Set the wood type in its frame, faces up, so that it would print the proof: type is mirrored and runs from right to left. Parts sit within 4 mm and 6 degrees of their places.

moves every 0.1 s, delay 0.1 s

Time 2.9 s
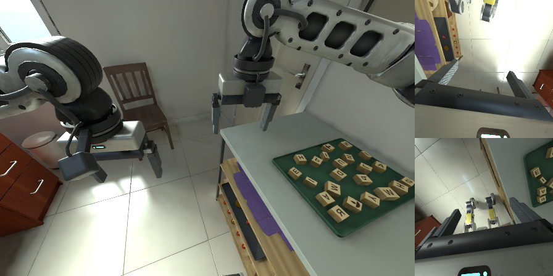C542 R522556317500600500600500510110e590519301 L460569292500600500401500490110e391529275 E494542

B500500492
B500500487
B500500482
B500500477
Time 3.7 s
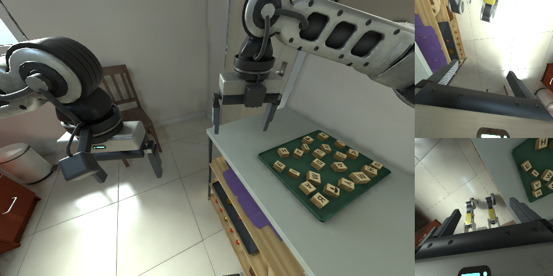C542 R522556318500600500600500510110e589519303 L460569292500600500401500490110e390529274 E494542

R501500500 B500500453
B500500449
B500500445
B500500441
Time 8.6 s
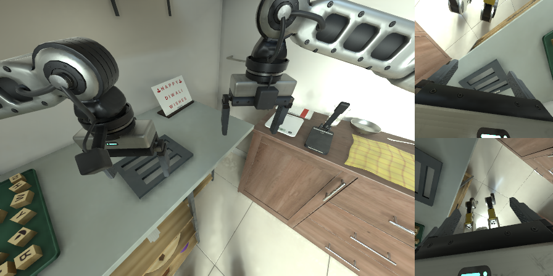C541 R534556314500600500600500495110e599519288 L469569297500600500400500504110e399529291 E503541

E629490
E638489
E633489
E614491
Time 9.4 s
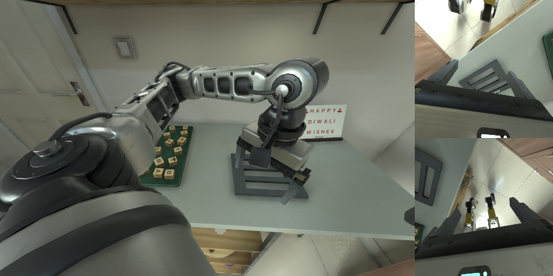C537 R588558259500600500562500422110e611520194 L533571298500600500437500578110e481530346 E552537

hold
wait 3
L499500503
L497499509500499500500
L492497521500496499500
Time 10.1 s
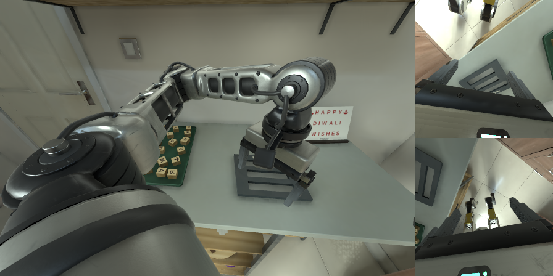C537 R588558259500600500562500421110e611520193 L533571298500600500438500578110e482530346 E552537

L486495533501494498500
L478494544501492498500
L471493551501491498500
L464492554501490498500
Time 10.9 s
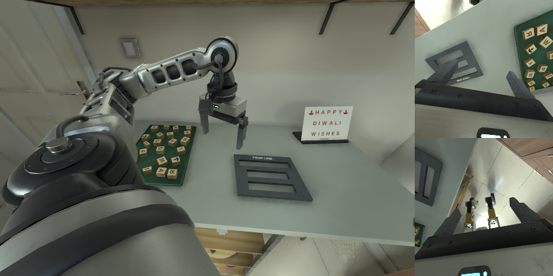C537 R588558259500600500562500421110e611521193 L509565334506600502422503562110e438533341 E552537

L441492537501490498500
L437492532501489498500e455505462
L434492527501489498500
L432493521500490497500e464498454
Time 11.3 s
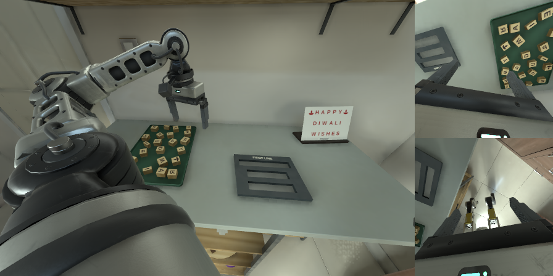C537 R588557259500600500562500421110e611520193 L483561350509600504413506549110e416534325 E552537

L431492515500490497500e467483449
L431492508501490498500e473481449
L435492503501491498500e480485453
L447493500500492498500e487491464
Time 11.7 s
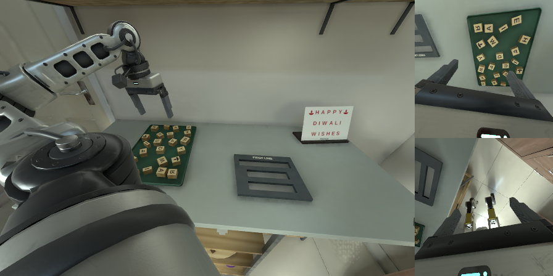C537 R588558259500600500562500421110e611520193 L453558357513599506407510535110e402530304 E552537

L461495498500494499500
L479498497500497500500
L491500499
hold
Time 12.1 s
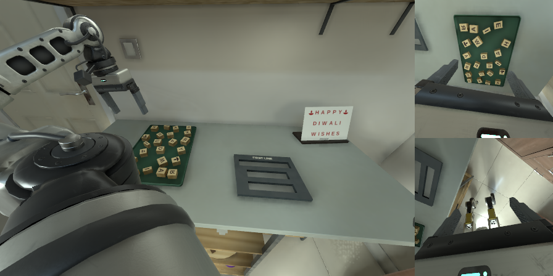C537 R588558259500600500562500421110e611521193 L436556356515599507405512527110e398528292 E552537

L500500500
hold
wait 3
R500502500 L500502500
R500508500e500509500 L500509500e500509500
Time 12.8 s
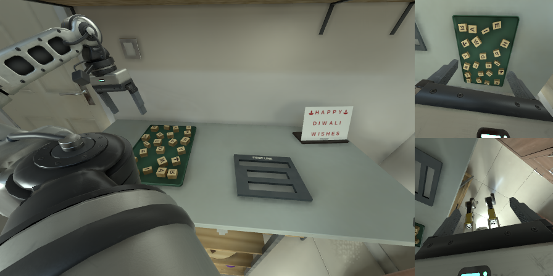C537 R588558259500600500562500421110e611521193 L435556356514599507404512527110e398528292 E552537

R500517500e500518500 L500517500e500519500
R500523500e500523500 L500523500e500523500
R500526500e500523500 L500526500e500523499
R500526500e500524499 L500526500e500523499
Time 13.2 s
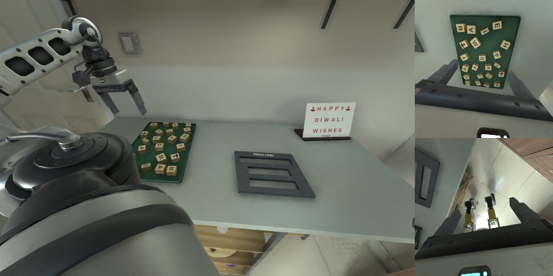C537 R588558259500600500562500421110e611521193 L435557356514599507404512527110e397528292 E552537

R500523500e500523500 L500523500e500522500
R500518500e500520500 L500518500e500521501
R500510500e499513501 L500510500e501516502
hold
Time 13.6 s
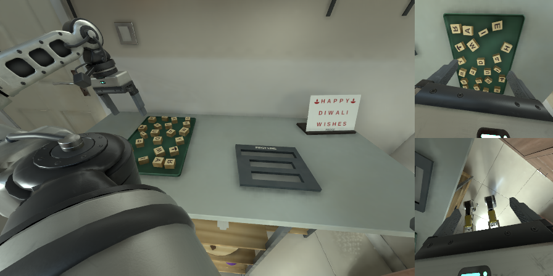C537 R588558259500600500562500421110e611521193 L435557356514599507404512527110e398529292 E552537

hold
hold
hold
hold
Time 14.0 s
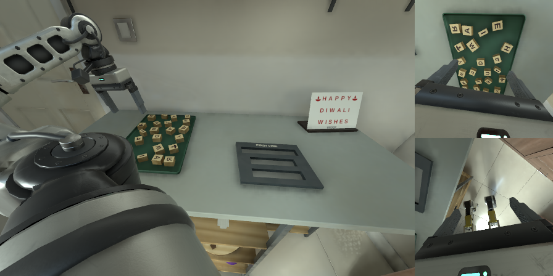C537 R588557259500600500562500421110e611520193 L435556356514599507404512527110e398527292 E552537

L499500502500497500500
L498500505499493500500
L495502513497485500500
L492505521496475500460
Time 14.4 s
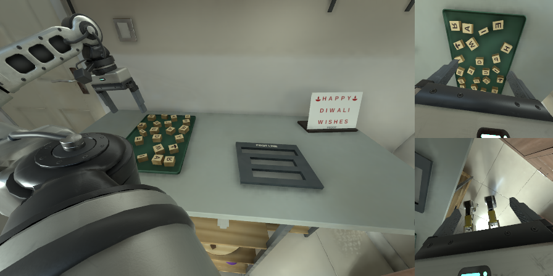C537 R588557259500600500562500421110e611520193 L434556359513599507402512515110e398526294 E552537

L489511529494466501460
L486518534494460501460
L486524536494456502474
L485528536495455502500e512503528
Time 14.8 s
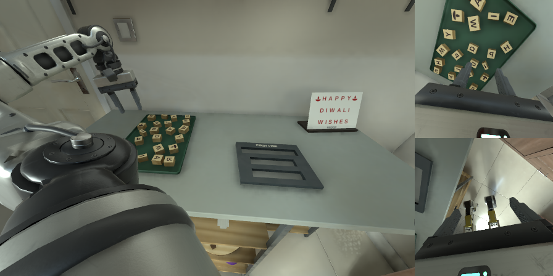C537 R588557259500600500562500421110e611520193 L429563373509600504410510458044e402523303 E552537

L486532536496455502500
L486534536496455503500
L486534535497456503500
L487532533498459503500
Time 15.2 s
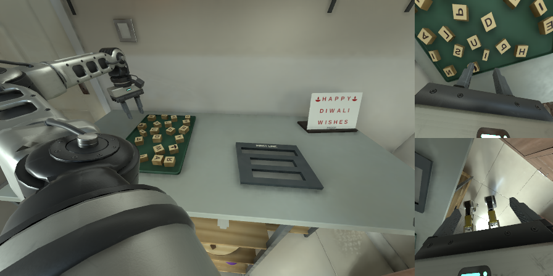C537 R588558259500600500562500421110e611520193 L422578388504600501456503410044e409526316 E552537

L489528527499467503500
L492524520499476502500
L495518511500487501500
L498512504500495501500
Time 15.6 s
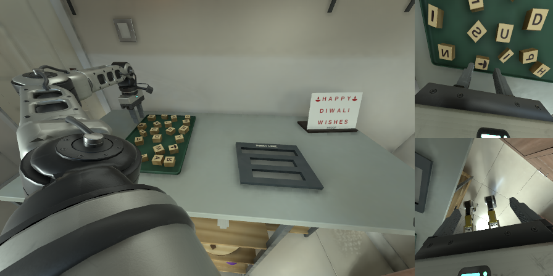C537 R588558259500600500562500421110e611520193 L419588397501600499492500400044e416530325 E552537

hold
L500501501
L500500501501500500500
hold
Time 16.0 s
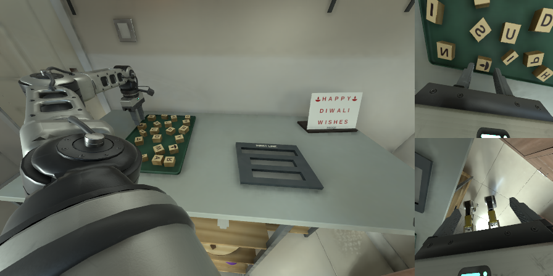C537 R588558259500600500562500421110e611520193 L419590397500600500493500400044e417530325 E552537

hold
L500505500
L500511500
L500515500
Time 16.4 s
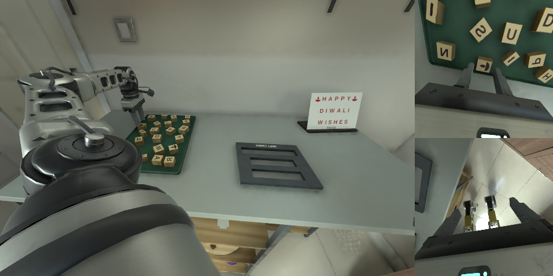C537 R588558259500600500562500421110e611520193 L419592397500600500493500400044e416530325 E552537

L500514500500499500500
L500509500
L500504500500500500476
L500501500
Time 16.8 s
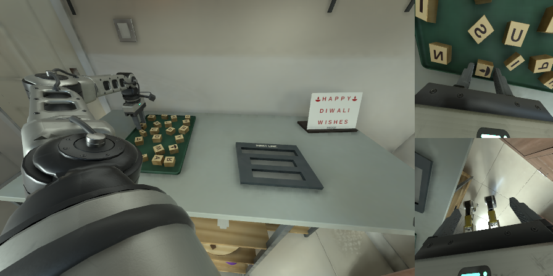C537 R588558259500600500562500421110e611520193 L418596397500600500494500400033e417530326 E552537

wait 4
L500499500
L500496500
L500492500
L500482500
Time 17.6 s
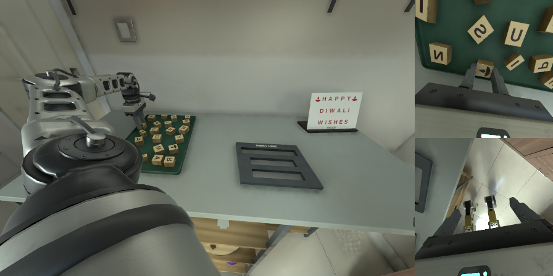C537 R588558259500600500562500421110e611520193 L419595397500600500494500400033e417530326 E552537

L501474500
L505477498
L512485496
L527493492e496500497
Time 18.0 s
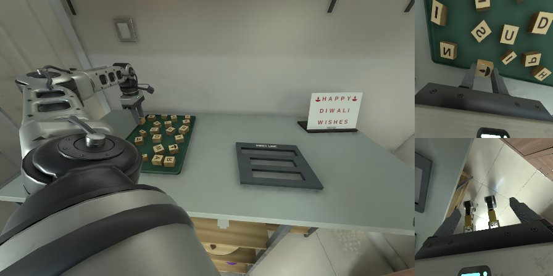C537 R588558259500600500562500421110e611520193 L419586397500600500494500400033e416529325 E552537

L541498488e496502497
L552500485
L558500483
L560501482
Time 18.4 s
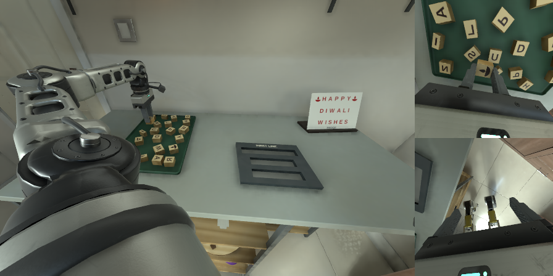C537 R588558259500600500562500421110e611520193 L436584392500600501494500400033e415529323 E552537

L561501482
L561500482
L561499482
L561500483
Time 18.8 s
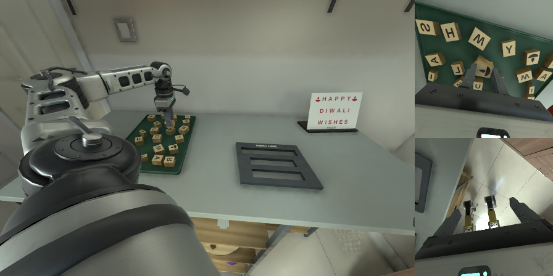C537 R588558259500600500562500421110e611520193 L466585384500600500493500400033e420532329 E552537

L561501483
L561500482
L560499482
L560500482500501500500
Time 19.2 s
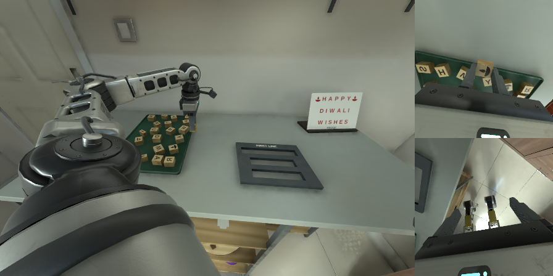C537 R588558259500600500562500421110e611520193 L492585376500600500494500400033e434538339 E552537

L561500482e544510519
L561500483
L561499483
L561501482
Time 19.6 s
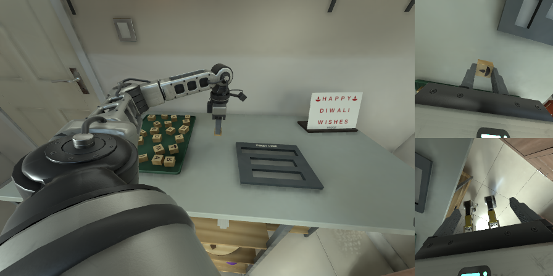C537 R588557259500600500562500421110e611520193 L519584368499600500493500400033e455542346 E552537

L560500482
L560500482
L560500482
L561500482
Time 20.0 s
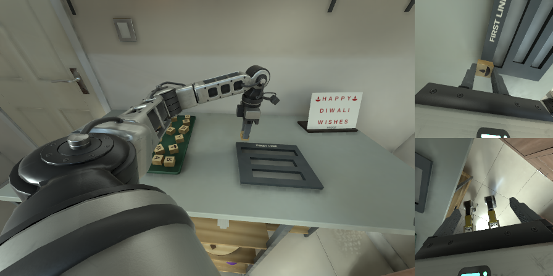C537 R588557259500600500562500421110e611520193 L545584360499600500493500400033e480544346 E552537

L561500482
L559502483
L555503484
L544506487
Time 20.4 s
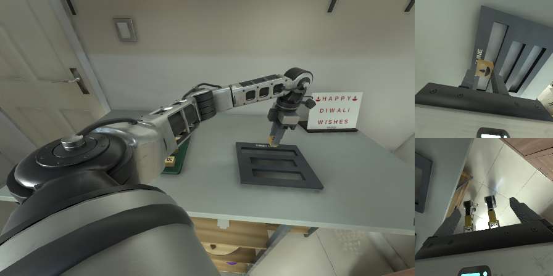C537 R588557259500600500562500421110e611520193 L571585353499600500493500400033e505542338 E552537

L531507491
L517506496
L507504499
hold
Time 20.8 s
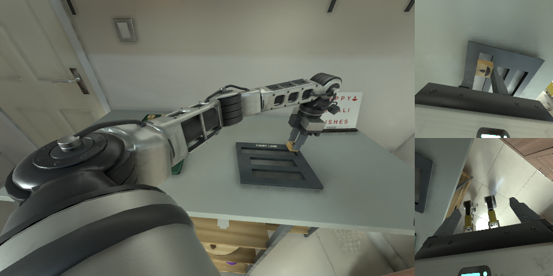C537 R588557259500600500562500421110e611520193 L583587349500600500493500400033e513541333 E552537

L500501500
hold
hold
L501502499
L502503498
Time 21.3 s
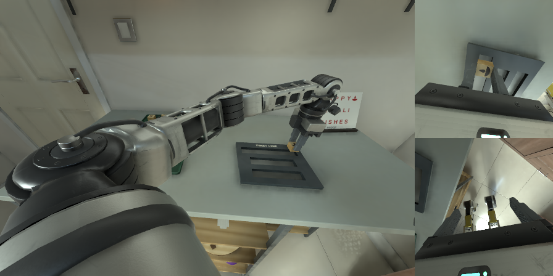C537 R588557259500600500562500421110e611520193 L583588349500600500493500400033e514541333 E552537

L501503499
L500503500
L500507500
L500510500
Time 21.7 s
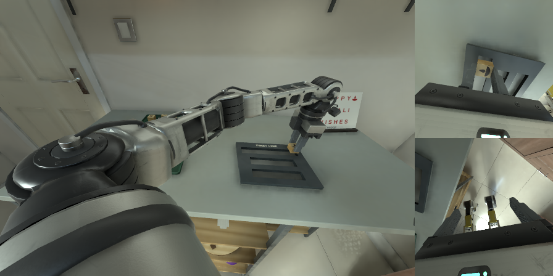C537 R588557259500600500562500421110e611520193 L584589349500600500493500400033e514542332 E552537

L500510500
L501509500
L501508500
L502506500
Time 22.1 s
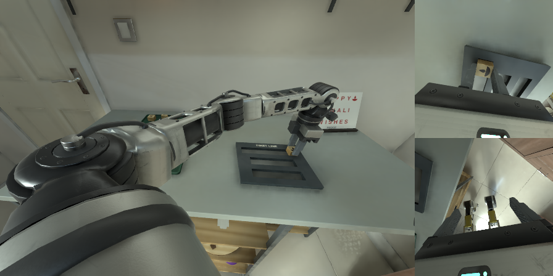C537 R588557259500600500562500421110e611520193 L584594349500600500493500400033e514544332 E552537

L502504500
L501503500
hold
hold
L500502500500500500511
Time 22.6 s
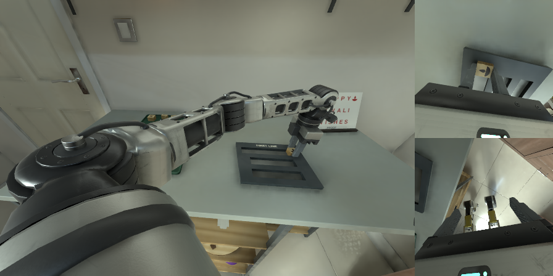C537 R588557259500600500562500421110e611520193 L585595349500600500493500400033e515545331 E552537

hold
L500501500
hold
L500498500
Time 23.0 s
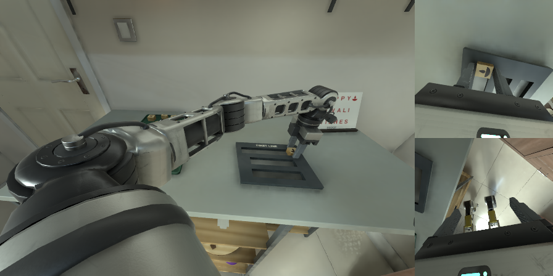C537 R588557259500600500562500421110e611520193 L585595349500600500492500400044e515545331 E552537

L500496500
L499489500500501500500
L498479501
L490478505500503500500
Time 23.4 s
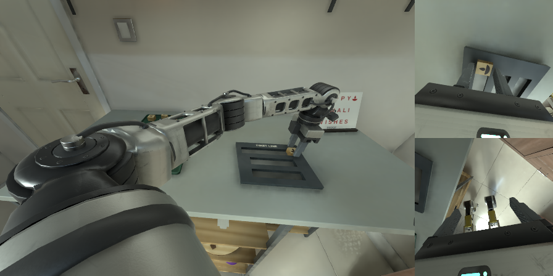C537 R588557259500600500562500421110e611520193 L584592349500600500492500400044e515544332 E552537

L479486511500506500500
L466495519500510500500
L455499524500514500500
L447500527499516501500
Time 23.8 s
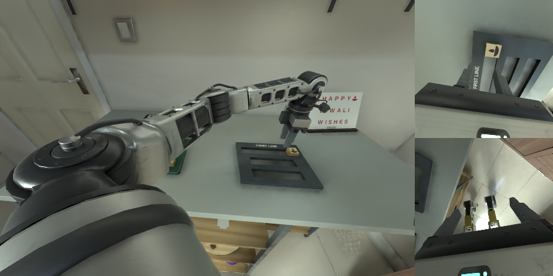C537 R588557259500600500562500421110e611520193 L570587356500600501477501403044e501542340 E552537

L445500529499517501500
L445500530500517500500
L444501530500517500500
L444500530500517500500
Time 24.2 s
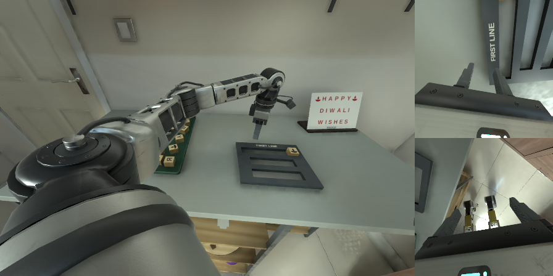C537 R588557259500600500562500421110e611520193 L546587369500600500453500412044e478543347 E552537

L444500529500518500500
L444500529499518501500
L444500530499517501500
L444500530500517500500
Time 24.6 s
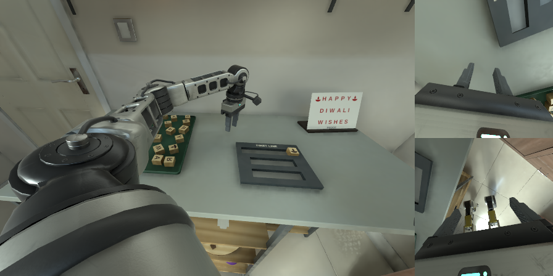C537 R588557259500600500562500421110e611520193 L521587382500600500432500427044e459541347 E552537

L444500530500517500500
L444500529500518500500
L444500529500518501500
L445501529500517501500
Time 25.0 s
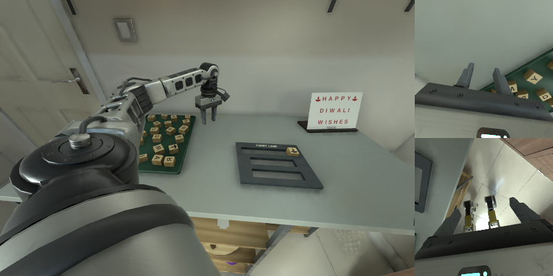C537 R588557259500600500562500421110e611520193 L497587395500600500415500447044e446540344 E552537

L447502529500517500500
L454504525501515500500
L464506518501511500500
L478506511500507501500
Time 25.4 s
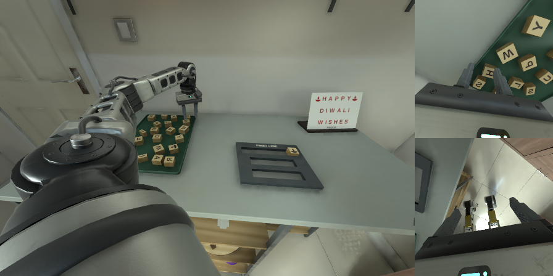C537 R588557259500600500562500421110e611520193 L477588405501600500406501466044e442539342 E552537

L490504506500504501500
L497503503
hold
hold
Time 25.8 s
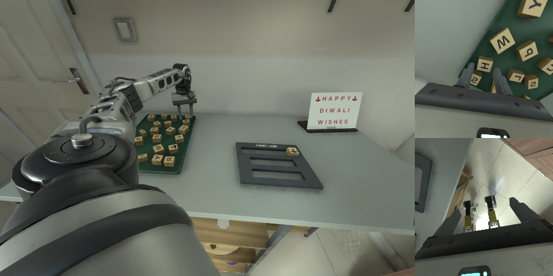C537 R588557259500600500562500421110e611520193 L474590407500600500405500470044e442539342 E552537

hold
hold
hold
L501500500
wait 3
L499505499
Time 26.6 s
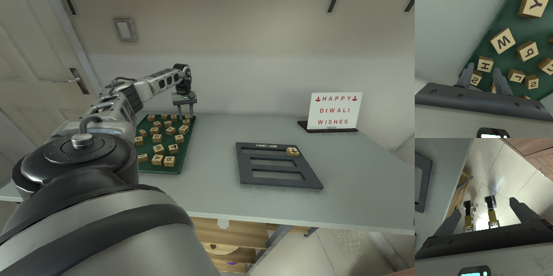C537 R588557259500600500562500421110e611520193 L474590407500600500405500470044e442539342 E552537

L498511499
L498514499
L500513500
L500509500
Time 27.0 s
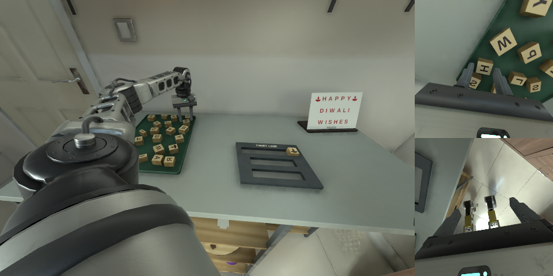C537 R588557259500600500562500421110e611520193 L474594407500600500405500470044e442540342 E552537

L500504500500500500476
hold
hold
hold
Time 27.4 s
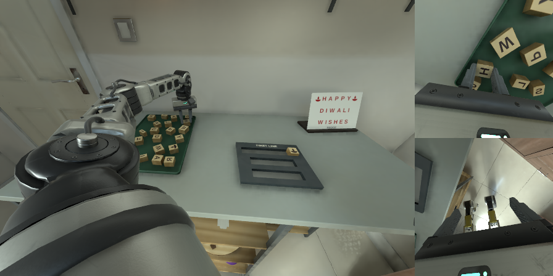C537 R588557259500600500562500421110e611520193 L474596407500600500405500470033e442541342 E552537

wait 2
L500499500
L500496500
L500492500
L500482500
L501474499
